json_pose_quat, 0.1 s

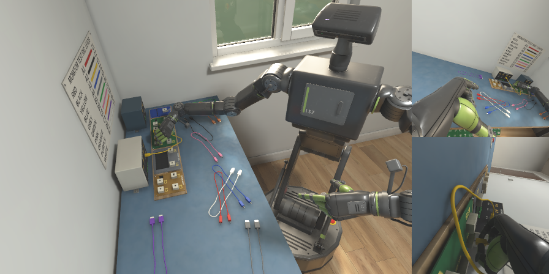R 336 -740 39, 67 -56 -48, 69 71 13, 1, tips 14 35 106, 18 57 110, 7 45 63, -10 43 56, -22 42 51. L 447 83 289, -49 -71 -50, -82 57 0, 72, tips 15 12 123, 15 -106 124, 6 -43 75, -10 -40 66, -22 -39 60. Base. Camera 976 111 898, -60 -47 -65, -56 83 -9
{"right": {"position": [0.336, -0.740, 0.039], "rotation": [0.489, 0.353, 0.786, -0.138], "gripper": 0.001, "thumb": [0.014, 0.035, 0.106], "index": [0.018, 0.057, 0.110], "middle": [0.007, 0.045, 0.063], "ring": [-0.010, 0.043, 0.056], "little": [-0.022, 0.042, 0.051]}, "left": {"position": [0.447, 0.083, 0.289], "rotation": [0.441, 0.403, -0.767, 0.234], "gripper": 0.072, "thumb": [0.015, 0.012, 0.123], "index": [0.015, -0.106, 0.124], "middle": [0.006, -0.043, 0.075], "ring": [-0.010, -0.040, 0.066], "little": [-0.022, -0.039, 0.060]}, "base": [0.000, 0.000, 0.000]}

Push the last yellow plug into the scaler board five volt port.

{"right": {"position": [0.335, -0.739, 0.028], "rotation": [0.487, 0.356, 0.787, -0.132], "gripper": 0.000, "thumb": [0.021, 0.057, 0.092], "index": [0.024, 0.034, 0.092], "ring": [-0.010, 0.043, 0.055], "little": [-0.022, 0.042, 0.052]}, "left": {"position": [0.447, 0.082, 0.288], "ring": [-0.010, -0.040, 0.067], "little": [-0.021, -0.040, 0.060]}}
